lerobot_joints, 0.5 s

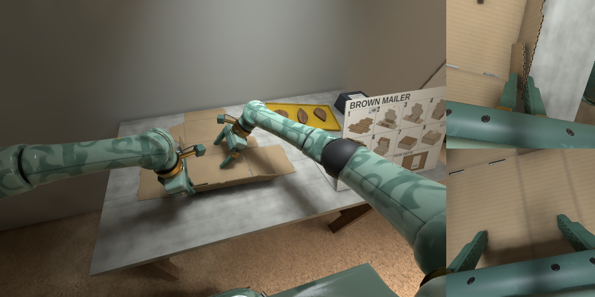R joints 64 23 -61 56 113 -81 -48, 592 -117 18, 1 58 -82, 100 -2 0, 110. L joints 87 23 -100 101 100 -75 10, 439 13 65, 1 -25 -97, -100 2 -1, 12. Torso joints 299. Base. Head -14 49. Camera 155 -19 553, 64 -16 -75, -24 -97 0
{"right_j1.pos": 64.0, "right_j2.pos": 23.3, "right_j3.pos": -61.2, "right_j4.pos": 55.9, "right_j5.pos": 113.0, "right_j6.pos": -80.5, "right_j7.pos": -48.0, "right_grip.pos": 100, "left_j1.pos": 87.2, "left_j2.pos": 22.9, "left_j3.pos": -100.2, "left_j4.pos": 101.2, "left_j5.pos": 99.5, "left_j6.pos": -75.0, "left_j7.pos": 9.6, "left_grip.pos": 11, "t1.pos": 299.5, "forward.pos": 0.0, "left.pos": 0.0, "turn_left.pos": 0.0, "pan.pos": -14.2, "tilt.pos": 48.6}

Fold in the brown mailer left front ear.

{"right_j1.pos": 62.9, "right_j2.pos": 22.9, "right_j3.pos": -61.5, "right_j4.pos": 56.2, "right_j5.pos": 110.8, "right_j6.pos": -77.9, "right_j7.pos": -48.7, "right_grip.pos": 100, "left_j1.pos": 89.9, "left_j2.pos": 23.2, "left_j3.pos": -98.8, "left_j4.pos": 100.9, "left_j5.pos": 104.5, "left_j6.pos": -77.2, "left_j7.pos": 8.1, "left_grip.pos": 16, "t1.pos": 298.6, "forward.pos": 0.0, "left.pos": 0.0, "turn_left.pos": 0.0, "pan.pos": -14.1, "tilt.pos": 48.6}
